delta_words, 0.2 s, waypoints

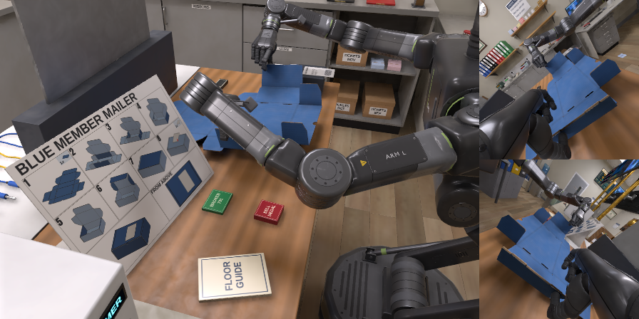R 92 514 1217, -7 97 -21, -30 -22 -93, 30, tips 16 16 107, 16 78 107, 6 43 74, -10 40 66, -22 39 60. L -22 516 839, 7 98 21, -30 22 -93, 30, tips 16 -15 107, 16 -79 107, 6 -43 74, -10 -40 66, -22 -39 60. Base. Camera 637, 0 59 81, 100 0 0

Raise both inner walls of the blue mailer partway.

R left 23 down 39 near 11 tipnear 1 close 1t500501500m500500500r500500500l500500500 L left 18 down 36 away 26 tipaway 1 close 1t500500500m500500500r500500500l500500500 B500500500
